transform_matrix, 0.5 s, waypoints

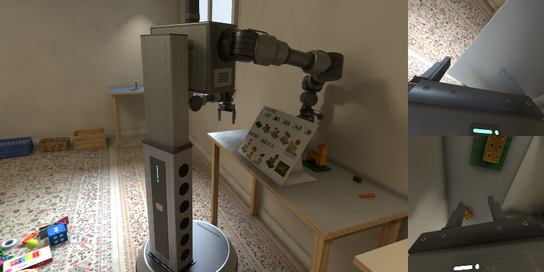R 533 -364 112, 0 0 -100, -100 10 0, 52. L 589 194 89, 0 0 -100, 0 -100 0, 110. Base. Camera -809 -823 551, 71 62 -32, 66 -75 1
right matrix: -0.099 -0.995 -0.005 0.533 -0.995 0.099 0.003 -0.364 -0.003 0.005 -1.000 0.112; gripper: 0.052
left matrix: 1.000 0.000 0.000 0.589 0.000 -1.000 0.001 0.194 0.000 -0.001 -1.000 0.089; gripper: 0.110
base: 0.000 0.000 0.000

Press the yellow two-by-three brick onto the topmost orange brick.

right matrix: 0.193 -0.981 0.003 0.599 -0.981 -0.193 0.002 -0.273 -0.002 -0.004 -1.000 0.053
left matrix: 1.000 0.000 -0.001 0.589 0.000 -1.000 0.000 0.194 -0.001 0.000 -1.000 0.088
